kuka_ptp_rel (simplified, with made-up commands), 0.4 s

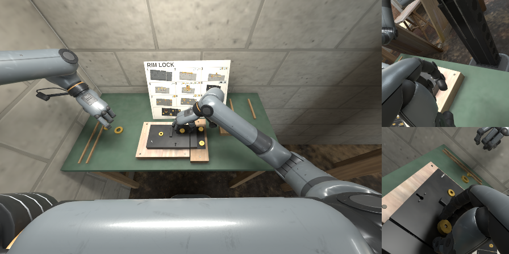R joints 26 30 -40 116 63 -76 -30, 442 27 929, 0 6 -100, -2 100 6, 30, tips 18 27 123, 26 72 125, 6 74 126, -13 40 66. L joints 98 91 -113 101 143 -79 -114, 436 356 1009, 0 0 -100, 56 83 0, 20, tips 17 -21 107, 26 -72 109, 6 -43 74, -13 -40 66. Torso joints 711. Base. Camera 117 0 1453, 55 -1 -84, -1 -100 0

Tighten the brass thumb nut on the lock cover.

R: PTP_REL {A1 -0.29, A2 -0.92, A3 -1.87, A4 1.80, A5 -2.39, A6 0.19, A7 2.59}
R: GRIP(24.7)
R: SET_thumb({thumb_x -1.1, thumb_y -1.4, thumb_z 0.0})
R: SET_index({index_x 0.7, index_y -2.1, index_z -0.3})
R: SET_middle({middle_x 0.0, middle_y -0.7, middle_z 0.8})
L: PTP_REL {A1 0.09, A2 0.51, A3 -0.03, A4 0.50, A5 -0.14, A6 0.08, A7 -0.01}
L: GRIP(20.8)
SET_base({forward 0.3, left 0.0, turn_left -0.07})
